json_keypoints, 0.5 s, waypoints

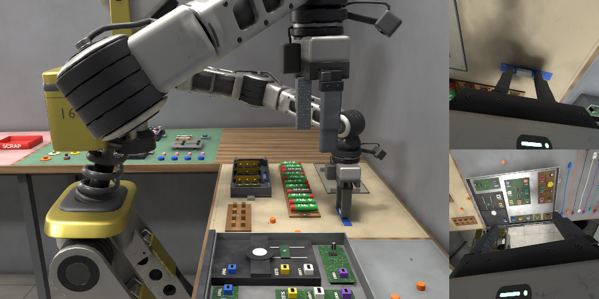R 330 -399 315, 0 0 -100, 0 -100 0, 110. L 519 0 19, 0 0 -100, -12 -99 0, 44. Base. Camera 177 -937 449, 6 96 -27, 100 -7 -3
{"right": {"points": [329.9, -399.1, 435.1, 329.9, -334.1, 315.1, 329.8, -464.1, 315.1]}, "left": {"points": [519.1, -0.5, 139.5, 514.9, -31.8, 19.4, 522.8, 31.6, 19.6]}, "base": [0.0, 0.0, 0.000]}

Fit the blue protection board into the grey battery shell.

{"right": {"points": [329.7, -399.1, 435.2, 329.7, -334.1, 315.2, 329.6, -464.1, 315.2]}, "left": {"points": [518.8, -0.1, 135.9, 517.3, -11.6, 15.8, 520.2, 12.1, 15.9]}, "base": [-0.2, 0.0, 0.000]}
